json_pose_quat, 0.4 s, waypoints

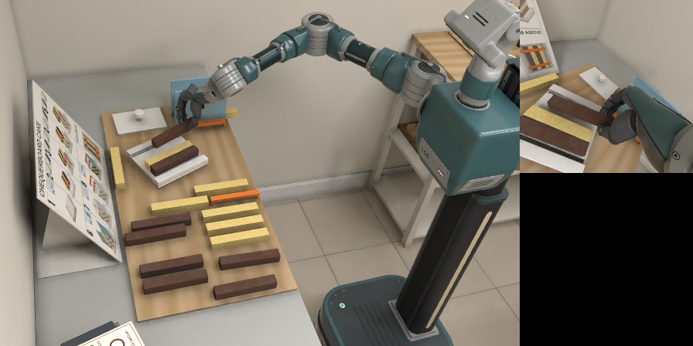R 623 -412 107, 20 7 -98, 37 -93 1, 17, tips 15 29 124, 23 60 125, 6 62 124, -10 41 57, -22 42 51. Base. Camera 907 833 1128, -29 -67 -68, -95 31 10
{"arm": {"position": [0.623, -0.412, 0.107], "rotation": [0.014, -0.976, -0.190, -0.108], "gripper": 0.017, "thumb": [0.015, 0.029, 0.124], "index": [0.023, 0.060, 0.125], "middle": [0.006, 0.062, 0.124], "ring": [-0.010, 0.041, 0.057], "little": [-0.022, 0.042, 0.051]}, "base": [0.000, 0.000, 0.000]}

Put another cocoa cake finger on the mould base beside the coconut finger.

{"arm": {"position": [0.618, -0.422, 0.092], "rotation": [0.016, -0.974, -0.201, -0.107], "gripper": 0.002, "thumb": [0.015, 0.038, 0.121], "index": [0.023, 0.056, 0.124], "middle": [0.006, 0.059, 0.124], "ring": [-0.010, 0.043, 0.056]}}
